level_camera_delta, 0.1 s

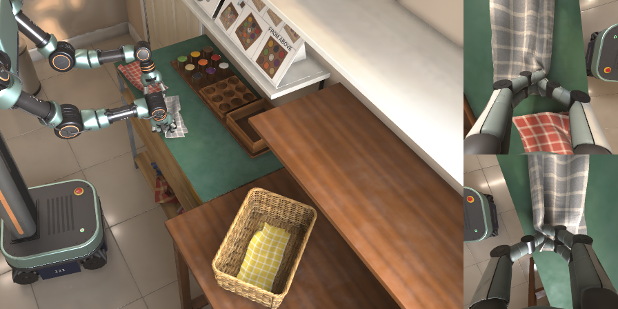R -234 1464 1386, 5 94 34, 96 -14 26, 0, tips 0 -3 139, 12 10 144, -12 9 144. L -282 1465 1570, 20 96 -20, -96 15 -26, 0, tips 0 3 140, 12 -2 142, -12 -9 144. Base. Camera 1484, 2 76 65, 100 -3 0

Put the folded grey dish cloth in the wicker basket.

R502501499500500497500t500517490i500480491m500482491 L503500502501500497500t500481489i500512494m500519491 B500500500
